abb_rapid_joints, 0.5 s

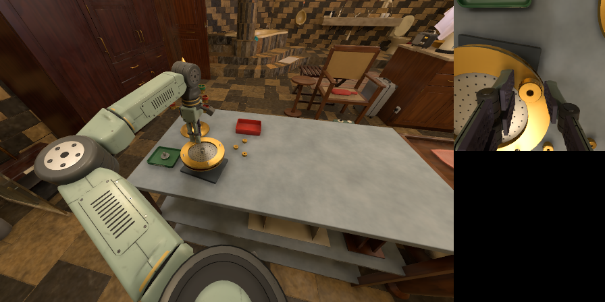R joints -56 103 80 89 77 100 71, 758 95 122, 0 0 -100, 96 -27 0, 33. Torso joints 591. Base. Head -3 44. Camera 238 -5 524, 72 -4 -69, -5 -100 0
MoveAbsJ [-56.0,102.7,79.6,88.9,77.3,100.3,70.6], vmax, fine, tool0;
g_MoveTo 32.8;
Set_torso [590.6];
Set_base [0.0,0.0,0.0];
Set_head [-3.1,43.9];

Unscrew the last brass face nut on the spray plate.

MoveAbsJ [-56.0,103.0,80.0,89.0,76.9,99.9,113.9], vmax, fine, tool0;
g_MoveTo 0.0;
Set_head [-3.2,43.9];
